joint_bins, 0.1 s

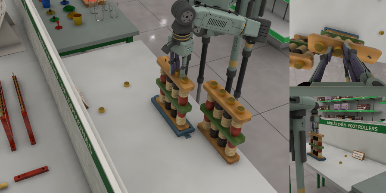R joints -66 109 66 97 -113 -110 157, 672 106 260, 0 0 -100, -29 -96 0, 30. Torso joints 620. Base. Camera 1620 596 1021, -63 -43 -64, -57 82 0

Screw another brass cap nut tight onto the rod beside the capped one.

126 133 132 128 124 132 95 88 128 128 128 128
